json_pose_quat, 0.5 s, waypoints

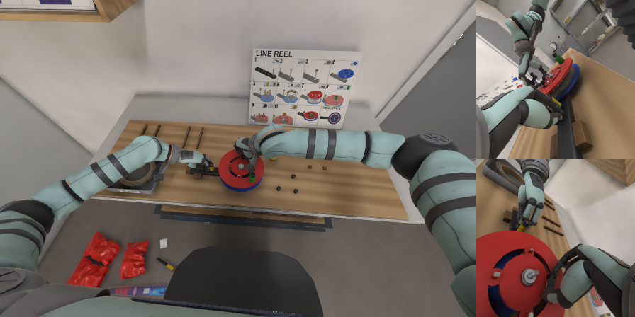R 485 25 73, 6 1 -100, 70 72 5, 7, tips 15 24 91, 15 50 92, 5 38 53. L 442 160 39, 8 -28 -96, -25 92 -29, 0, tips 13 -43 102, 18 -47 106, 3 -41 103. Base. Camera 124 6 587, 56 6 -83, 8 -100 -1
{"right": {"position": [0.485, 0.025, 0.073], "rotation": [0.027, 0.376, 0.926, 0.016], "gripper": 0.007, "thumb": [0.015, 0.024, 0.091], "index": [0.015, 0.050, 0.092], "middle": [0.005, 0.038, 0.053]}, "left": {"position": [0.442, 0.160, 0.039], "rotation": [0.024, -0.129, 0.981, -0.145], "gripper": 0.000, "thumb": [0.013, -0.043, 0.102], "index": [0.018, -0.047, 0.106], "middle": [0.003, -0.041, 0.103]}, "base": [0.000, 0.000, 0.000]}

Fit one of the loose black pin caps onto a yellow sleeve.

{"right": {"position": [0.462, -0.011, 0.124], "rotation": [0.023, 0.380, 0.925, 0.014], "gripper": 0.024, "thumb": [0.013, 0.014, 0.091], "index": [0.013, 0.065, 0.092], "middle": [0.005, 0.036, 0.061]}, "left": {"position": [0.441, 0.161, 0.023], "rotation": [0.018, -0.131, 0.982, -0.138], "thumb": [0.014, -0.048, 0.100], "index": [0.017, -0.038, 0.103], "middle": [0.004, -0.038, 0.104]}}
